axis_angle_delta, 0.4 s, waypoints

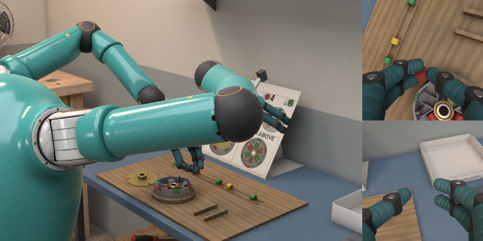R 571 -298 286, 80 -16 -57, -19 -98 1, 27, tips 0 -23 146, 12 21 146, -12 22 146. L 522 -48 103, 43 -29 -85, -87 -37 -32, 5, tips 0 12 145, 12 -7 146, -12 -13 148. Base. Camera -402 -1140 674, 60 75 -29, 78 -62 0

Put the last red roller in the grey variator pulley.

right position: 0.0 0.0 0.0; gripper: 2.7; thumb: 0.0 0.1 0.0; index: 0.0 0.0 0.0; middle: 0.0 0.0 0.0
left position: -3.3 2.4 -2.2; rotation: 0.24 0.44 -0.87 13.2; gripper: 0.0; thumb: 0.0 -0.3 -0.1; index: 0.0 0.0 0.0; middle: 0.0 0.5 -0.1
base: 0.0 0.0 0.0
